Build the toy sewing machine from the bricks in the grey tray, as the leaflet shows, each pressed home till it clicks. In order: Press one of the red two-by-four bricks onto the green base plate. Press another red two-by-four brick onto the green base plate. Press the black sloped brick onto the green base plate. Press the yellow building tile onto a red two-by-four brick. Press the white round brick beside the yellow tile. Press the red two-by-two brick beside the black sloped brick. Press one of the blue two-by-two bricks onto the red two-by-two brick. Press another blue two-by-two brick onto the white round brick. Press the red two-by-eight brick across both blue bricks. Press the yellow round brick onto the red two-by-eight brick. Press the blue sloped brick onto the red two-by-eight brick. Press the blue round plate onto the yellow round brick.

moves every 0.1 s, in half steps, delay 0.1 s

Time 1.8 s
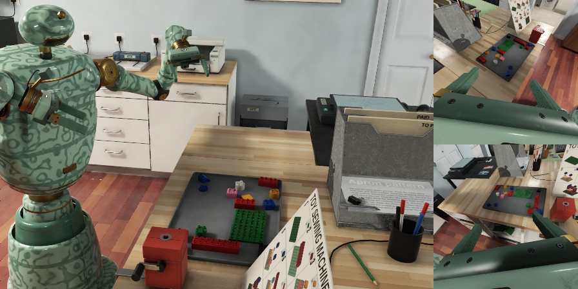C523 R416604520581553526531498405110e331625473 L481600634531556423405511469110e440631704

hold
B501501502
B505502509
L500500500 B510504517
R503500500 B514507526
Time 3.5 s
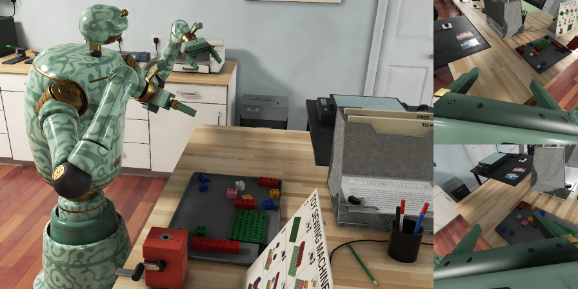C523 R480604557565553555565498424110e416625481 L496601688558556441425511435110e432631737

B508504515
hold
hold
hold
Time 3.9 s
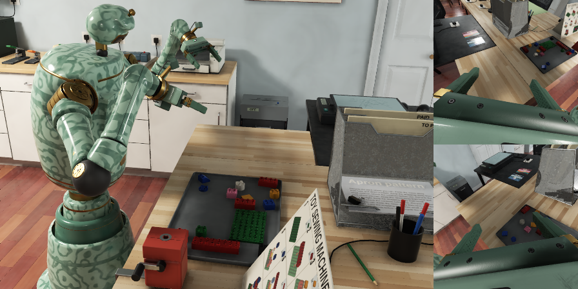C523 R485604562563553557568498427110e427625484 L496601694560556443427510432110e430631741

hold
hold
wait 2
R500500500 L500500500
R500512500e492498491 L500512500e488502508
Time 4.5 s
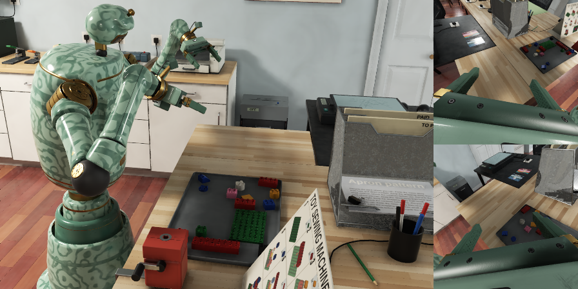C523 R484604562563553557568498427110e427625484 L496600693560556443427511433110e430631741

R503528500e488502480 L503528500e481510513
R503544500e489514478 L504544498e484526513
R503552500502500501500e491524480 L504552498500500503500e489540507
R504556498500498503500e485520480 L500556500e490546502
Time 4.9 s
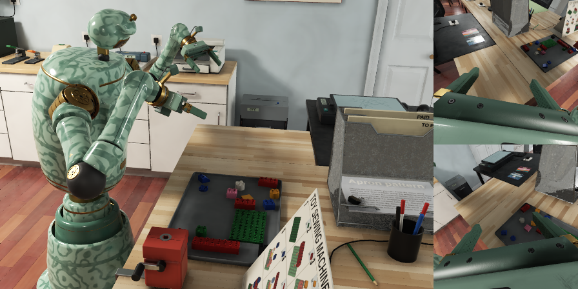C523 R485609562563553557568498427110e425626481 L496606693560556444427511432110e426634742

R507554498500498503500e494524485 L497546500e492544501
R511554499501500506500e506536492 L496538499500500497500e497542500
R511544499e518540497 L496526499e503534503
R507520498e517524498 L496508502e503516505
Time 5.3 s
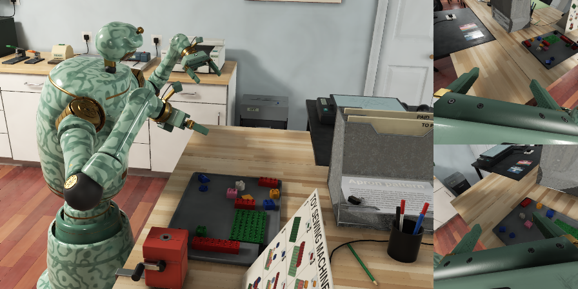C523 R487622562561555558568501427110e424632478 L496617693560557444427510432110e425644743

Le502502504
hold
hold
R500502500
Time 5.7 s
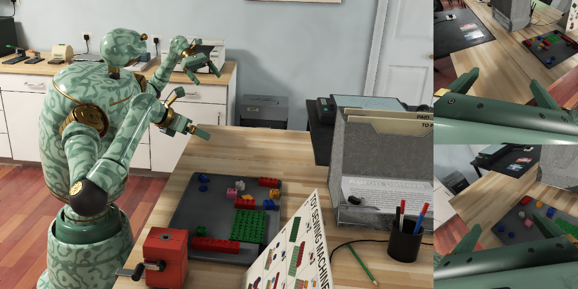C523 R488624562561555557568501427110e426635478 L496617693561556444427511432110e426646743

R503502500
R510506500499498502500 L498500499
R523514501497496500500
R547528500495490503500
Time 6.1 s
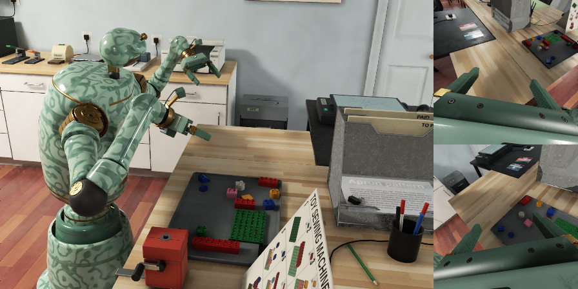C523 R488625562560555558569501427110e426636478 L496618693560556444427510432110e426646743

R567542498491484505500
R577552491486478507500
R576560482482472509500
R567560478480468509500
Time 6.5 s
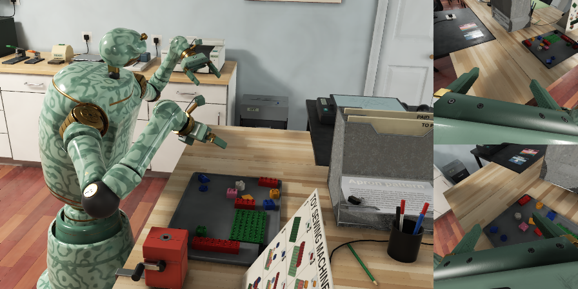C523 R501633561551561560576499435110e434639482 L496618693560556444427510432110e426646743

R557558474480468509492
R550558471480468509500
R545558467478468508490
R542558467478468508500
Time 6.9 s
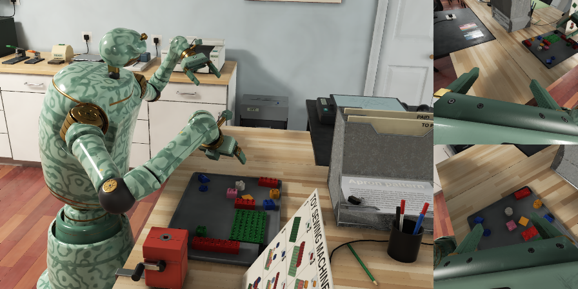C523 R514646556532573561590497456102e443638486 L496618693560556444427511432110e426646743

R541558466480470509490
R538554466480472509500
R534550468481472508496
R523536478486480504500
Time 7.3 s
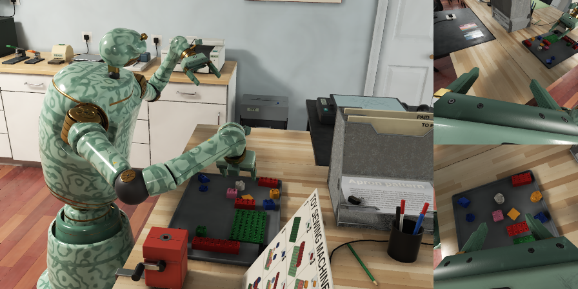C523 R523658549514583555597499478082e452634492 L496618693560556444427511432110e426646743

R516522487492488504500
R508510494
hold
R497500500498500499500
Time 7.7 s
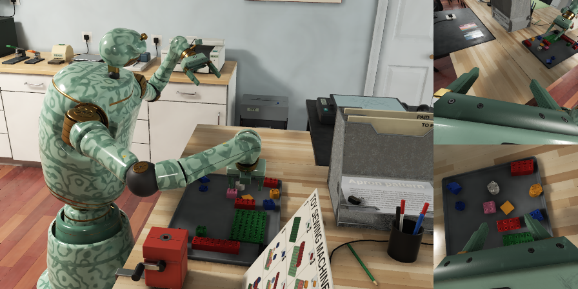C523 R527664546505586550599501488078e457631496 L496618693560556444427510432110e426646743

hold
hold
R500510500500502500500
R501520498
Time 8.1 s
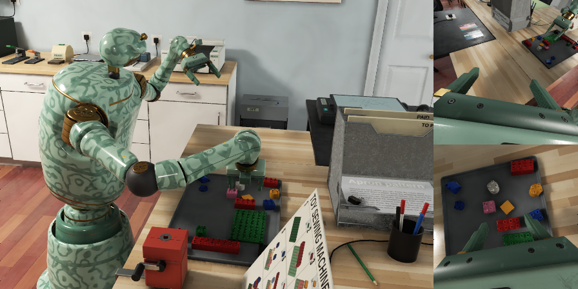C523 R527664546505587549599500489078e457631496 L496618693560556444427510432110e426646743

R500530497500502500500
R498534499500502500500
R498536499500502500500
R500532500
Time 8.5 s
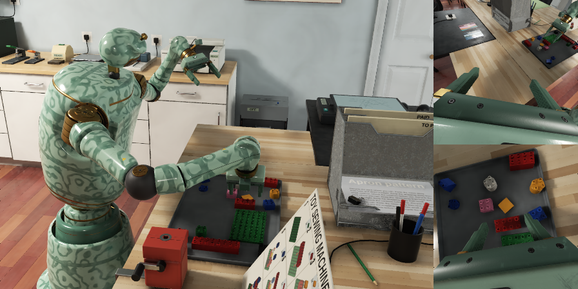C523 R527670545506587549599501487078e456634496 L496618693560556444427510432110e426646743

R500528500
R500522500
R498514499
R497508500
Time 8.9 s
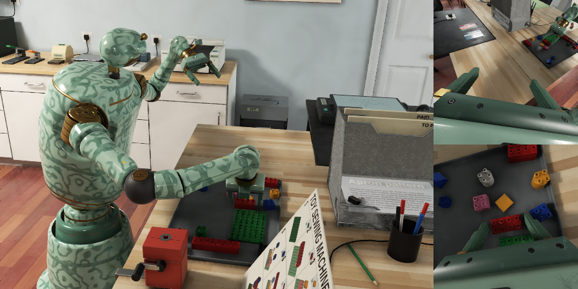C523 R527676545506587549599501487078e455637496 L496618693560556444427510432110e426646743

hold
R500500500
hold
hold
hold
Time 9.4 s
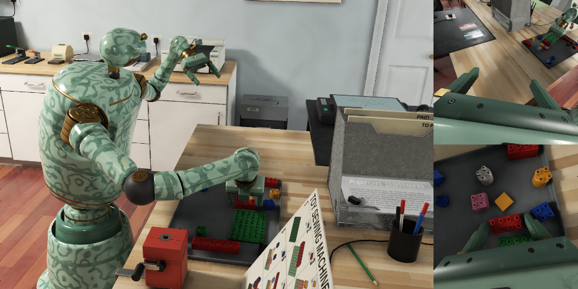C523 R527678545506587549599501487078e455638496 L496618693560556444427510432110e426646743

hold
R499498502
R497496500
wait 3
R500500500500502500460
R500500500500502500460
